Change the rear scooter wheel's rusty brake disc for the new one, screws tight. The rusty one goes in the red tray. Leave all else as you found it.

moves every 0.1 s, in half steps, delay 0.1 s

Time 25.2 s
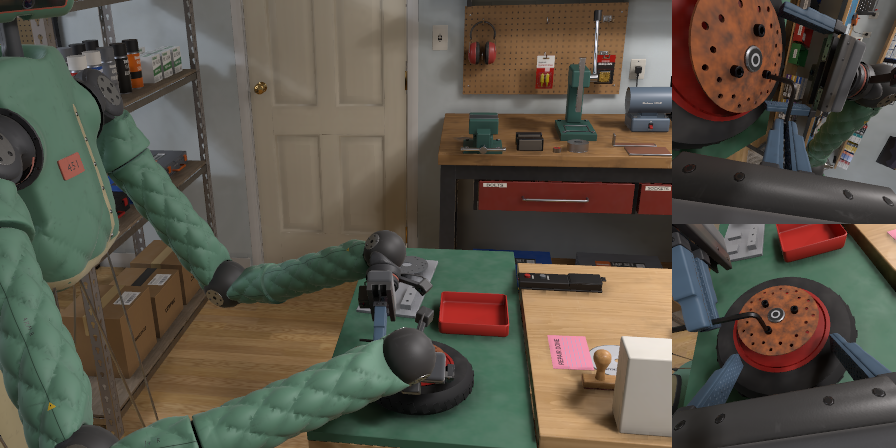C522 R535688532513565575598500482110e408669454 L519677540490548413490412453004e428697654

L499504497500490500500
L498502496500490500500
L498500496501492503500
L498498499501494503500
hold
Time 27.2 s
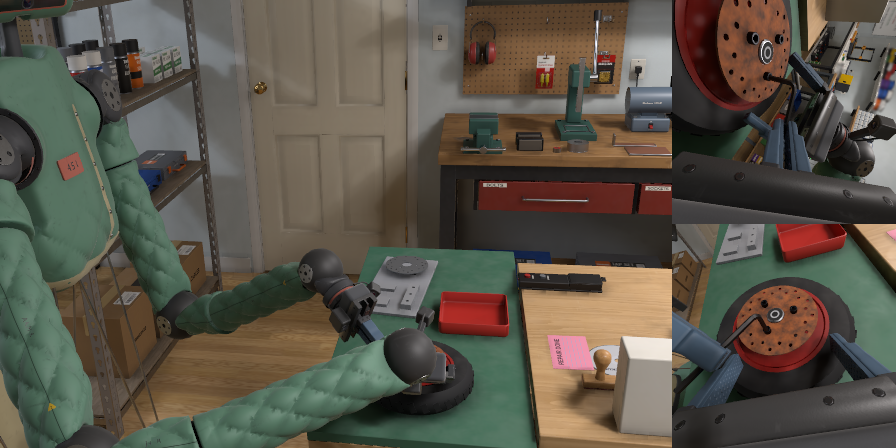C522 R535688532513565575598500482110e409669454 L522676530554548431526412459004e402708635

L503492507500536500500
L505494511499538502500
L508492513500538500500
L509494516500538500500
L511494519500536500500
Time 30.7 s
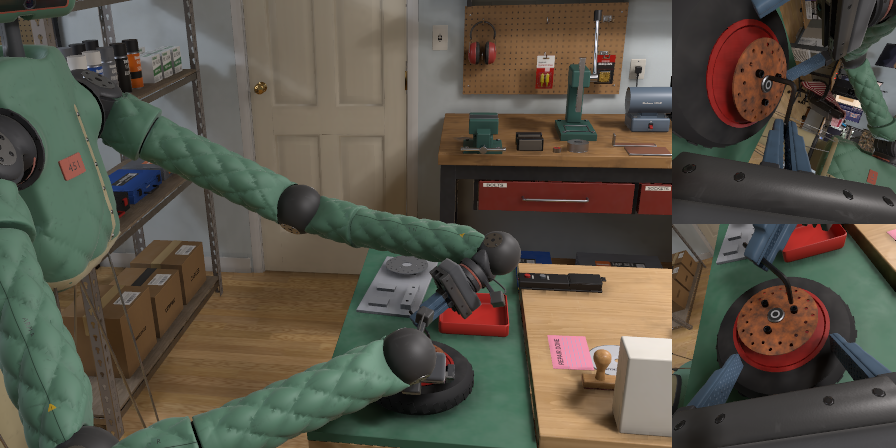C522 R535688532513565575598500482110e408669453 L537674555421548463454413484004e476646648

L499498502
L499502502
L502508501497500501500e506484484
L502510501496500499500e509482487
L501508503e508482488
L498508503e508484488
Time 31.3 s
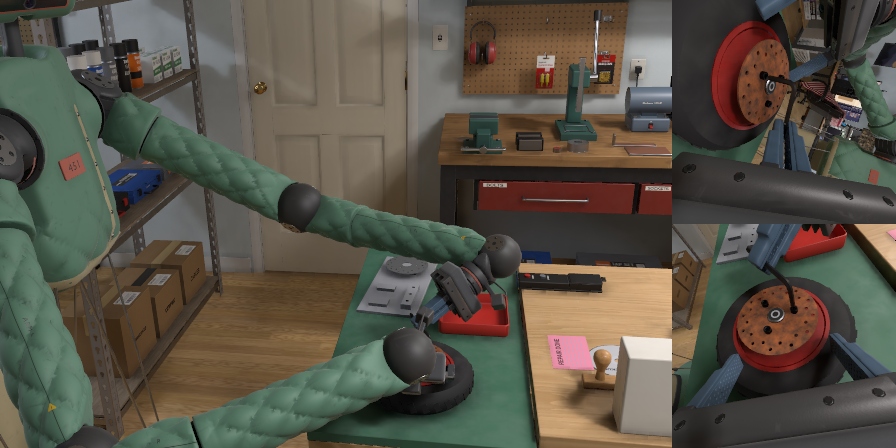C522 R535688532513565575598500482110e408669453 L537676555421548462454412485004e477645649

L496504502e508484491
L497502501500496500500e507488497
L494502501500492500500e504494505
L494500501500490500500e500500507
L494500501500490500500e499502504
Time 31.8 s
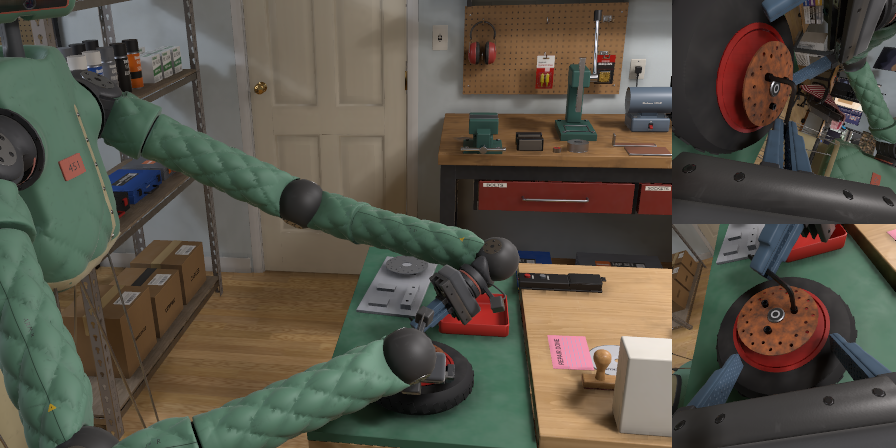C522 R535688532513565575598500482110e408669453 L537678555422548459455412484004e477645654

L494500501500492500500
hold
hold
L499498502
hold
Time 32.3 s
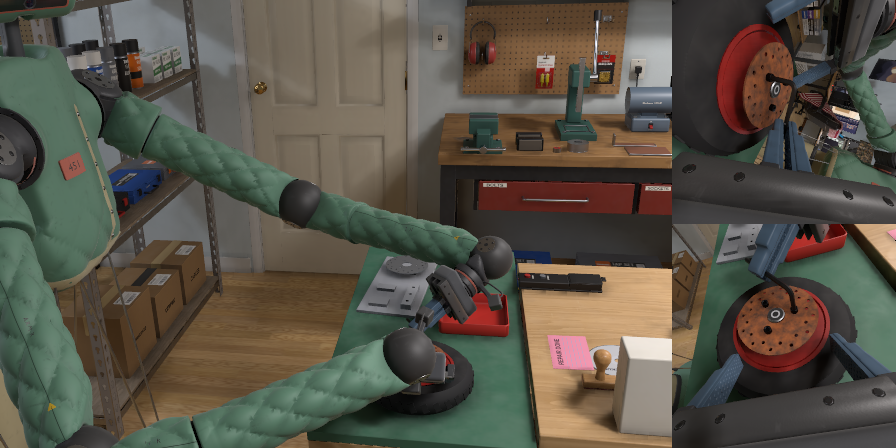C522 R535688532513565575598500482110e408669453 L536678554424548455455412482004e477646656

L496498499500492500500
L491500496500476500500
L487500494500464500500
L487500491500462500500
L483500489501460503500
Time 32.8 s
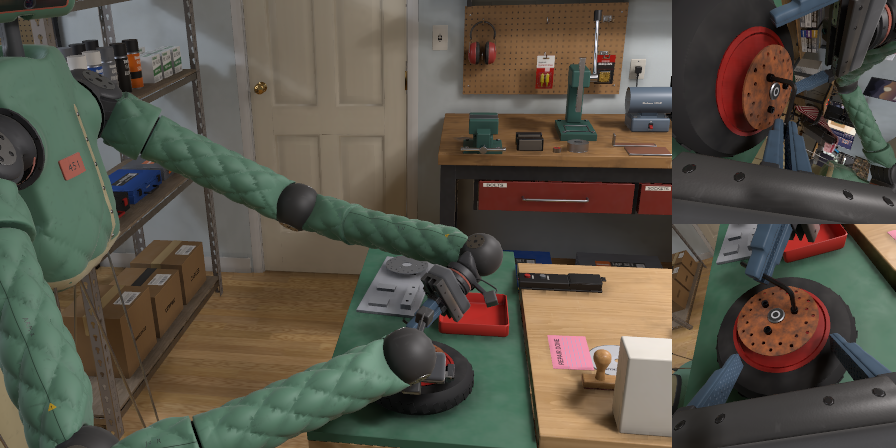C522 R535688532513565575598500482110e408669453 L535678553435548442459413474005e472653667

L479500484501460503500
L478500483501460503500
L479498481502462504500
L482498481502462504500
L484498480501462503500
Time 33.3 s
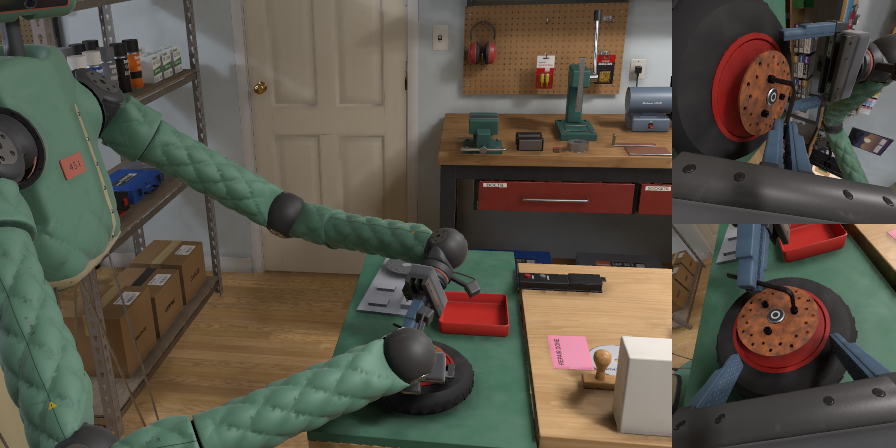C522 R535688532513565574598500482110e408669453 L532678549461548422471413461005e463664682

L488494485501472503500
L493488496501488503500
L496476499
L497464501e507496490
L499466502
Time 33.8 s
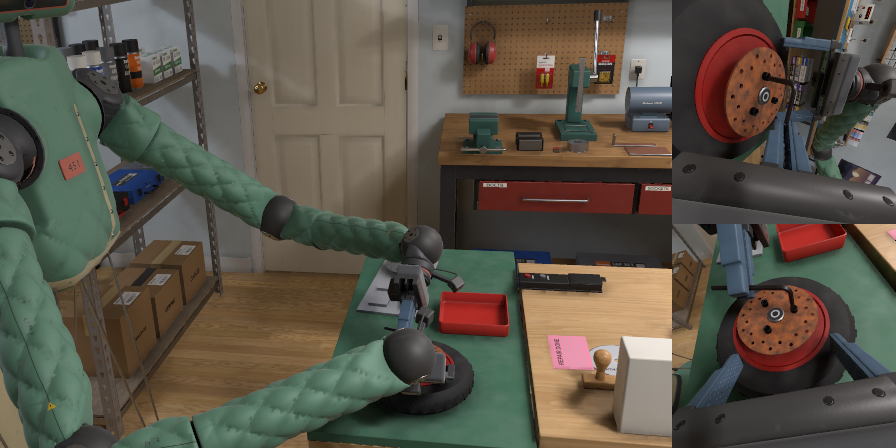C522 R535688532513565575598500482110e408669453 L530676546474548417479413456004e460665685

hold
hold
hold
hold
hold
L501496503
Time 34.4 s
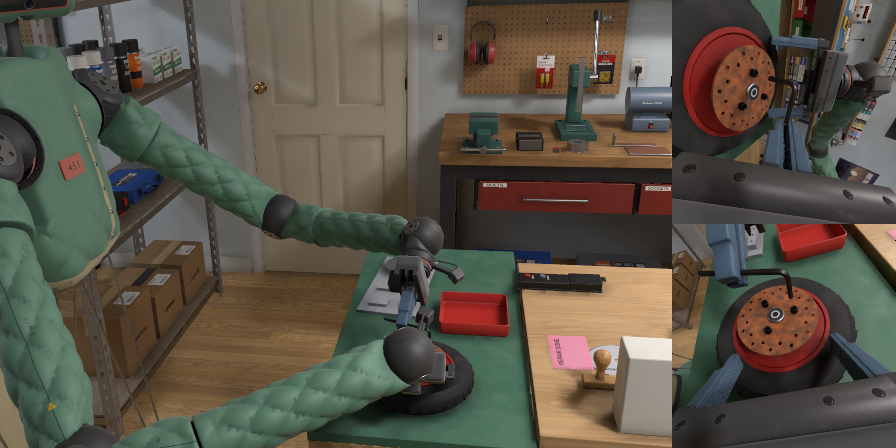C522 R535688532513565575598500482110e408669453 L530672547474548417479413456004e461665685

hold
hold
hold
R494520506 L498482525498492499500
R494508506 L499468552498486499500
R494494508 L497462580500484500500
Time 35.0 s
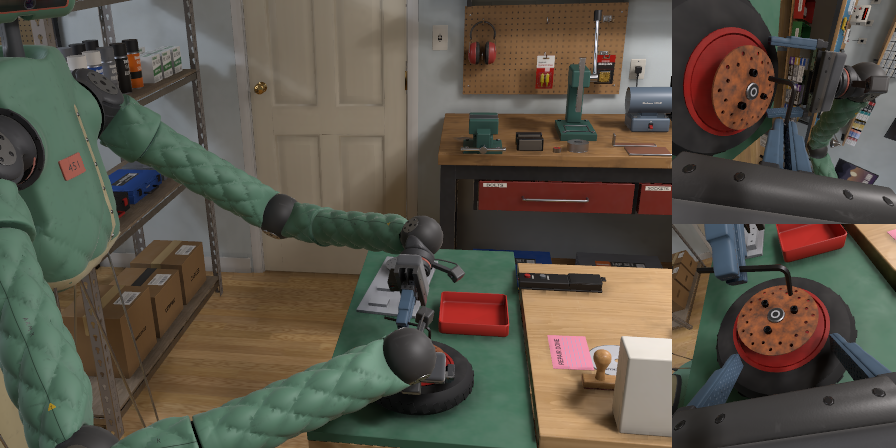C522 R535688532513565574598500482110e408669453 L530670548476548416480413456004e460665688

R496480507 L495462598500484500500
R498472503487510501500 L493466605498484499500
R499472502476520503460e518480495 L490470606498484499500
R498472506471524507460 L491472607500484500500
R501470513473524508460 L495476609500484500500
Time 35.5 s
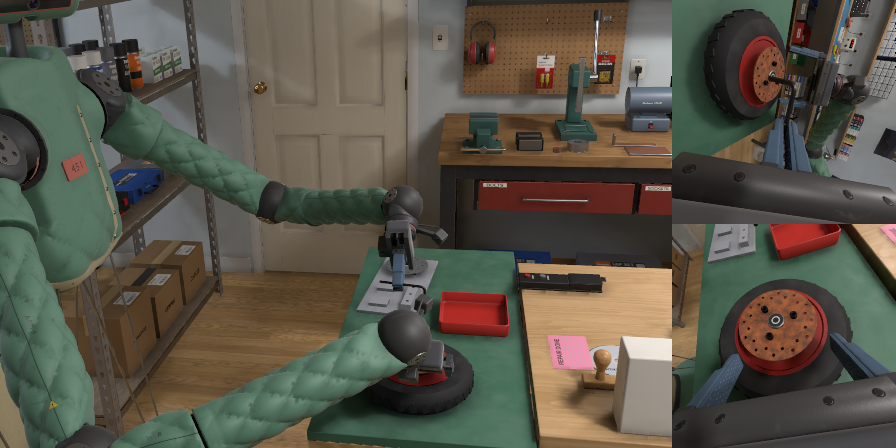C522 R535683533518575564596500473107e410665450 L529661576491548413487413453004e449662718

R502474526475522509460 L497480606500484500500
R503478535473522511460 L498482604499484502500
R501482542475524512460 L497480606500484500500e450488568
R500486543475524512460 L495480609500484500500
R498494539477524513465 L494480607500484500500
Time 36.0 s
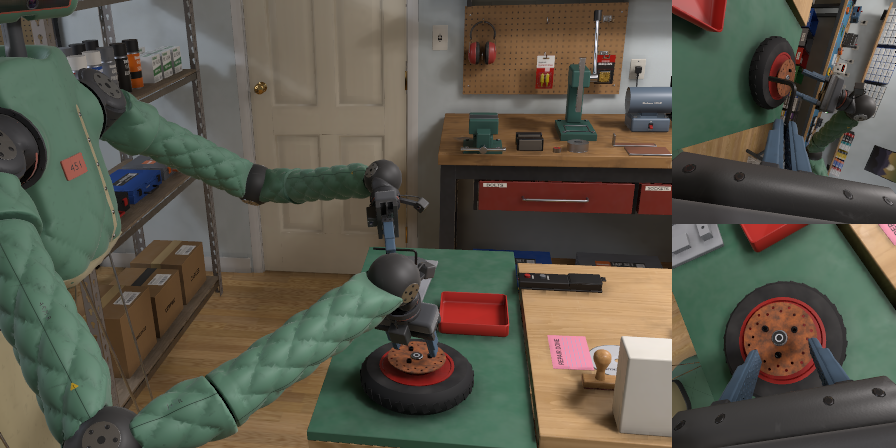C522 R536678541521590539588500452039e422659454 L529655606505548413495413451004e434657741

R496498536478524514500 L495480605500484500500
R496506528477524516500 L494482607500482500500
R497510522477524516500 L495482605498482499500
R496512517479524517500 L495482605501484498500
R494514508481524518500 L494482607501484498500
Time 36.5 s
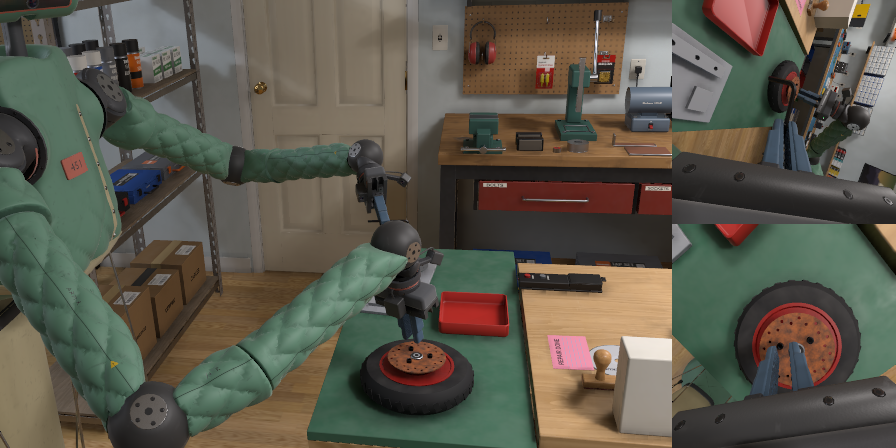C522 R536679549515597517576499435015e432657463 L528651632518548414502412452004e421649757

R493512500481524521500e542482535 L495482605500484500500
R493510496482522519500e542470523 L496484603500484500500
R495504497489514512500e530474513 L495482605501484498500
L493482605500484500500
L493480608500482500500
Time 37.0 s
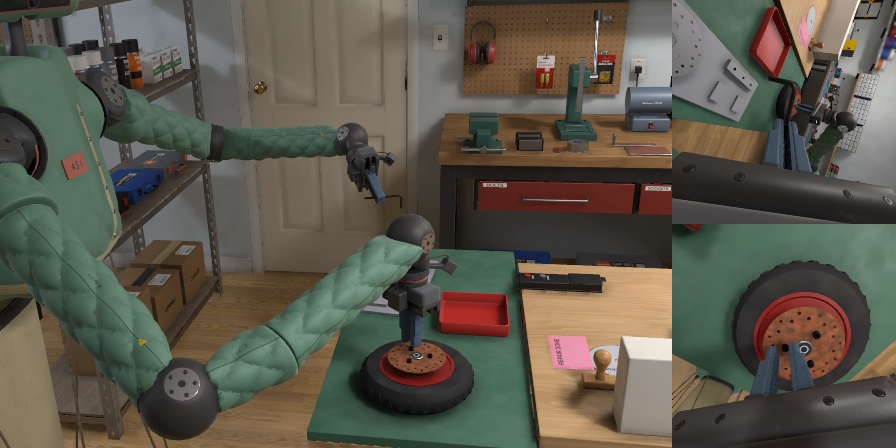C522 R535682550500600499562499421015e441652468 L527647662531548418509413452004e403636774

L494482604501482498500
L496482608501484498500
L496484608500484500500
L495486605500482500500
L493486594500484500500e462446521
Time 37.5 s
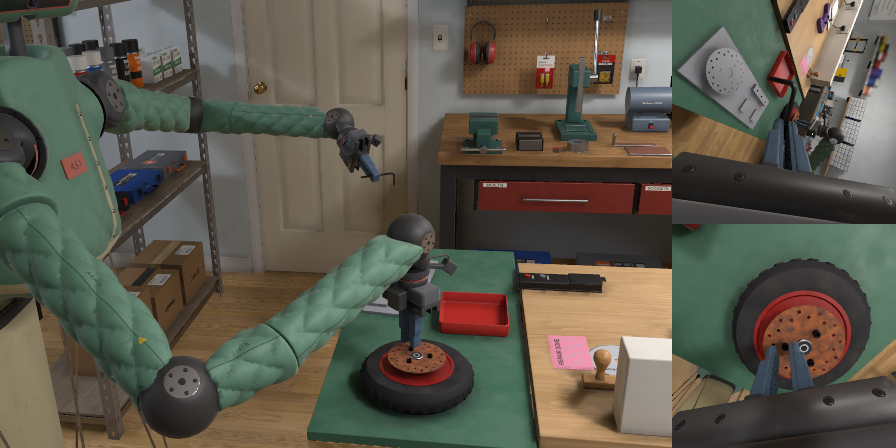C522 R535682550500600499562500421015e441652468 L526643692544548424516413454004e386616786

L492486584500484500500
L491488571501482498500
L491490554501482498500e484446509
L495484533501484498500e498428506
L492498519500490500500e506456502
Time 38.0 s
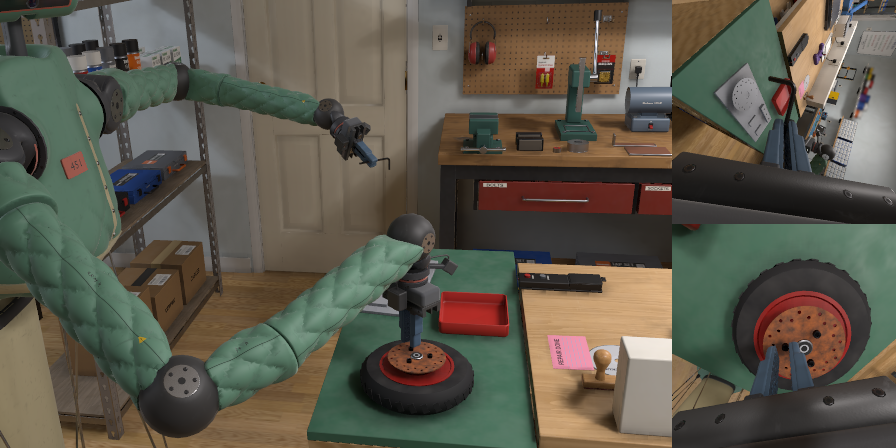C522 R535682550500600500562500421015e441652468 L526640713556548433523413457004e377587792

Le504496498
hold
hold
hold
hold
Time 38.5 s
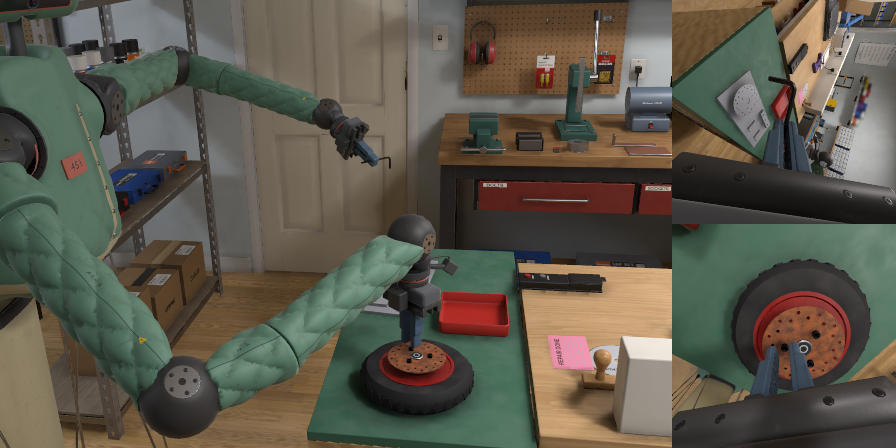C522 R535682550500600499562500421015e441652468 L527641714558548434525413458004e378582792

R496498495
hold
R498498496
hold
hold
R498504499
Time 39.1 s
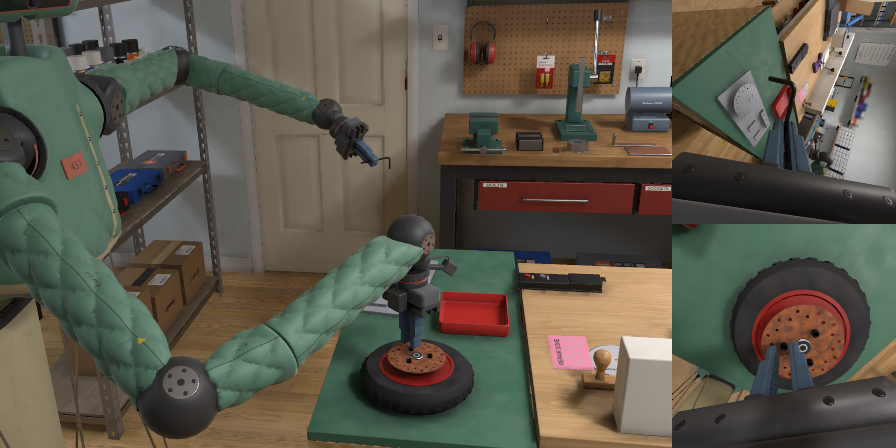C522 R534682549500600499562500421015e440652468 L527641714558548434525413458004e378582792

R498510499
R498510499
R498506499
R498502499
hold
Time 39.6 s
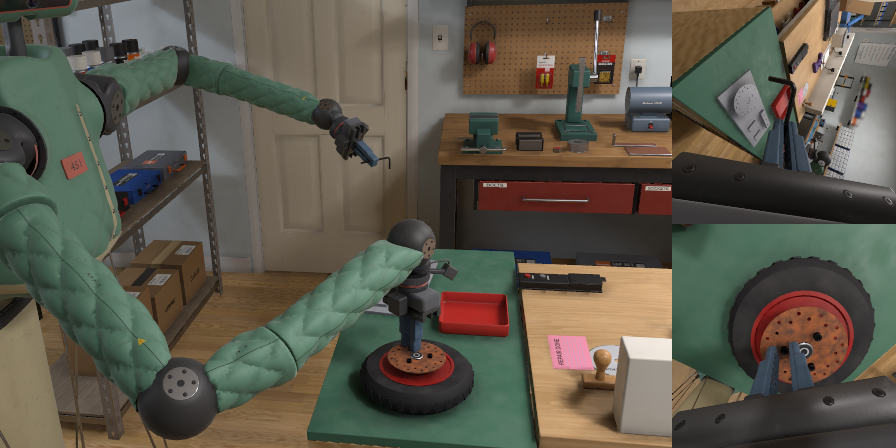C522 R535685550500600499562500421015e440652468 L527641714558548434525413458004e378582792

R498498499501500498485
hold
hold
R497498498
R497498498500492500500
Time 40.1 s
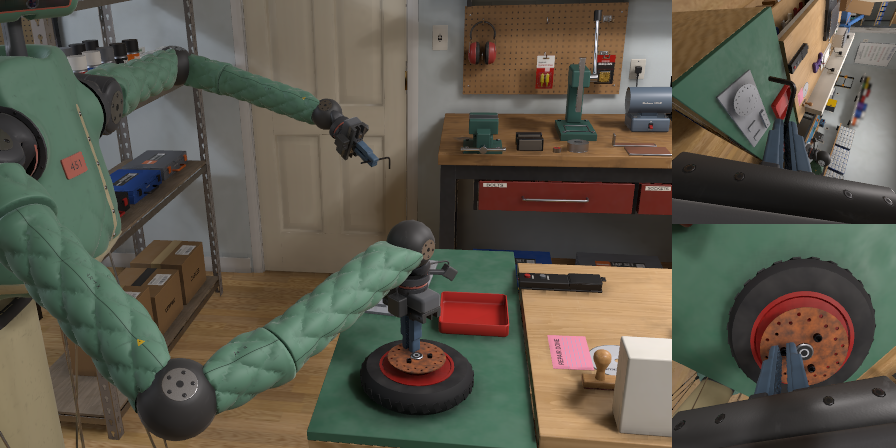C522 R535685550501600500562500421008e440653468 L526641714558548434525413458004e378582792

R497498498500458500500
R497498498500420500500
R497498498500402500500e516470494
R497498498500398500500
R498498496500402500500
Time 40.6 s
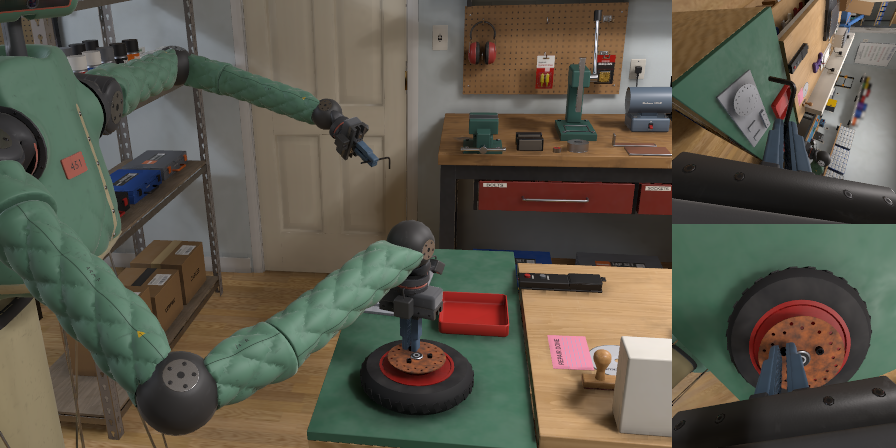C522 R535685550501600500592500461008e441647465 L526641714558548434525413458004e378582792

R498498496498400499500 L486494503
R498498496498400499500
R499498497500402500500e516476501
R499498497500400500500
R499498497498398499500
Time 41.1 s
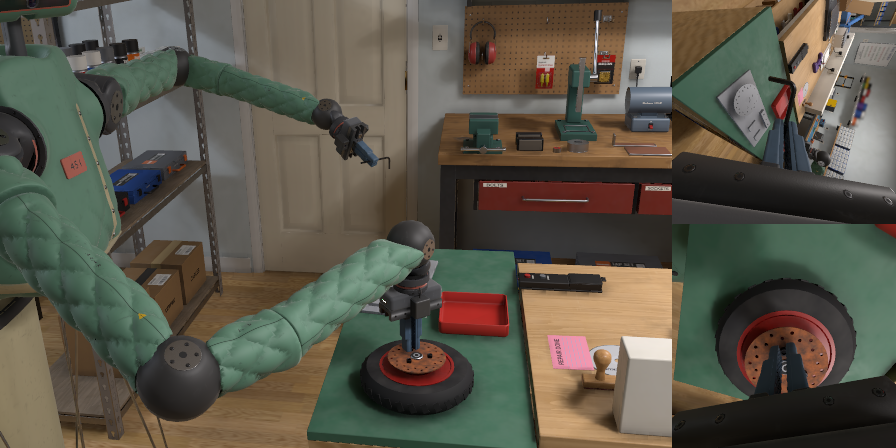C522 R535685550500600501586499551008e444638461 L526641714558548434525413458004e378582792

R499498497498398499500
R499498497498400499500
R499498497498400499500
R499498497500402500500e513482506
R499498497500398500500
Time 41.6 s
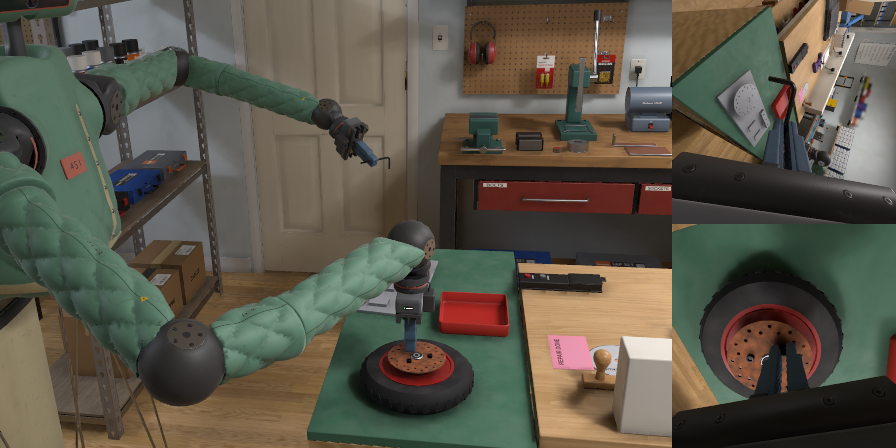C522 R535685550500600500508500600008e446630458 L526641714558548434525413458004e378583792

R498498499499406497500
R498498499499442497500
hold
hold
R498498499500500500500
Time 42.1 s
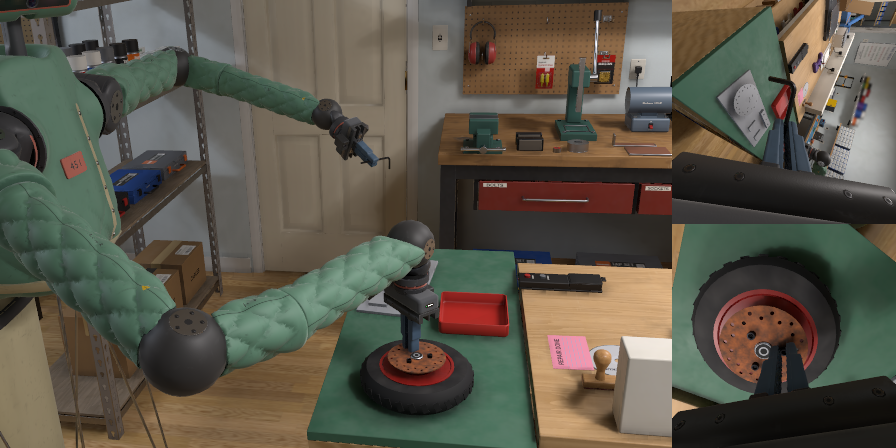C522 R535685550501600500447500585008e447626457 L526641714558548434525413458004e378583792

hold
hold
R498498499500500500510
R498498499500500500507
hold
hold
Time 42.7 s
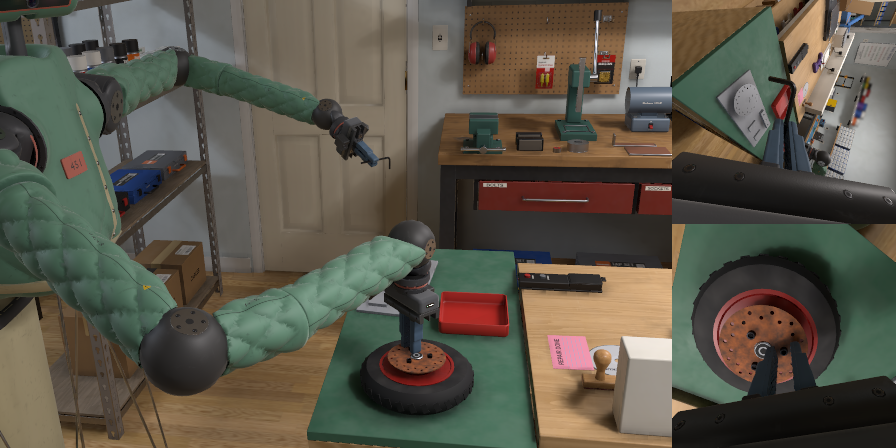C522 R535685550500600500446500584017e447626457 L527641714558548434525413458004e378582792

R498496499501508498500
R498496499501548498500
R497498498500588500500
R497498498502606501500e499534519
R499498497501610498500
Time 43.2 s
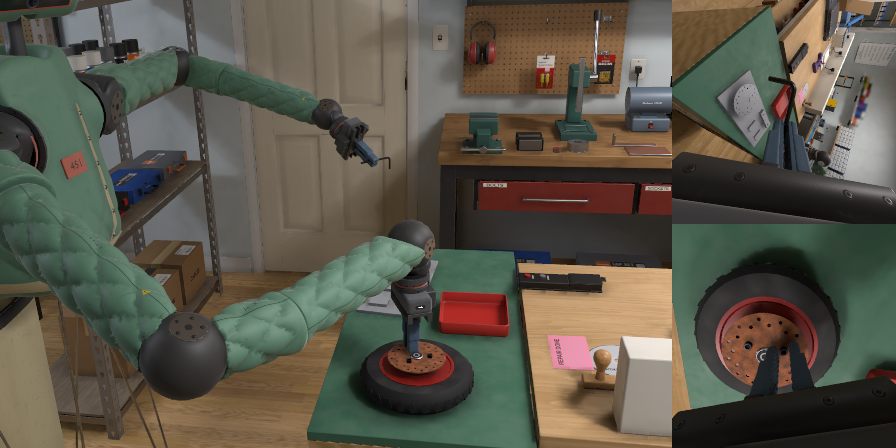C522 R535685550500600500488500599015e447628458 L526641714558548434525413458004e378582792

R498498496500610500500
R497498498500610500500
R498498499500610500500e499536523
R497498501500610500500
R497498498500610500500
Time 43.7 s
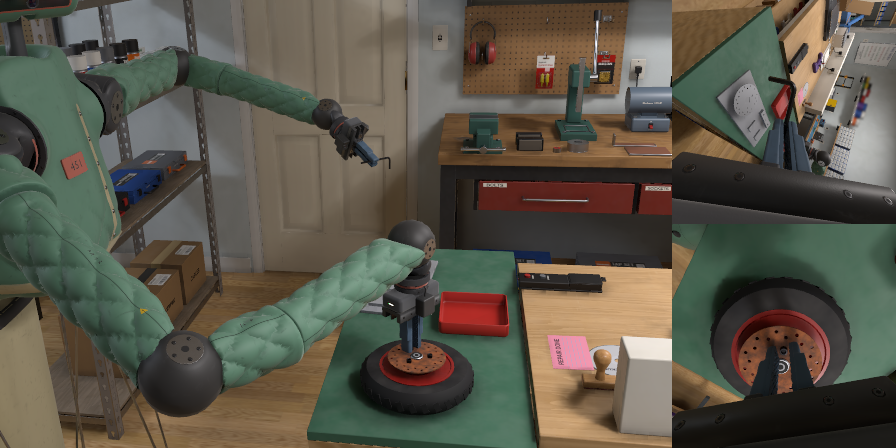C522 R535685550500600500585500552015e444638461 L527641714558548434525413458004e378582792

R497498498501612498500
R497498498501610498500e496540528
R498498499500608500500
R498498499500610500500
R498496499500608500500e498540532
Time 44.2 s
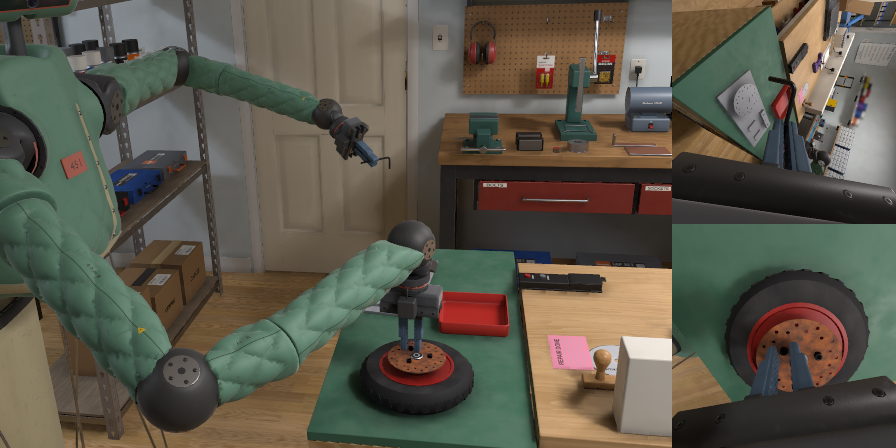C522 R535685550500600500592500461015e442646464 L526641714558548434525413458004e378582792

R497498498500610500500
R498498499500612500500
R498498499500612500500e494544542
R497498498500612500500
R497498501500610500500
